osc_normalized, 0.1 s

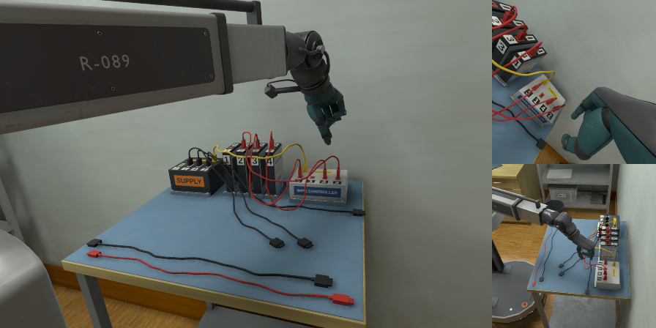R 716 -267 210, 1 -27 -96, 100 -1 1, 14, tips 15 25 122, 15 71 123, 6 36 87, -9 31 78, -19 32 70. Base. Camera 1 -329 386, 88 35 -31, 34 -94 -9

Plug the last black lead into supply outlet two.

[-0.107, 0.092, 0.039, -0.031, 0.001, 0.000, 0.70, 0.000, 0.000, 0.000, 0.000, 0.000, 0.000, 0.000, 0.000, 0.000, 0.000, 0.000, 0.000, 0.000, 0.000, 0.000, 0.000, 0.000, 0.000]
